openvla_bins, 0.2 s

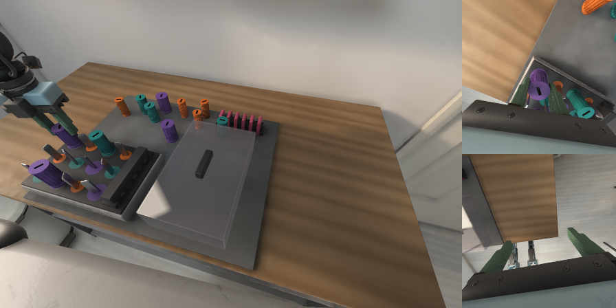R 330 -22 192, 0 61 79, 98 16 -12, 110. L -429 -62 482, 0 61 79, 100 -1 1, 36. Base. Head 11 52. Camera 1221, 0 -61 -79

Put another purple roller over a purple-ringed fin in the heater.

128 128 128 128 128 128 255 128 128 128 128 128 128 117 128 128 128 128 128
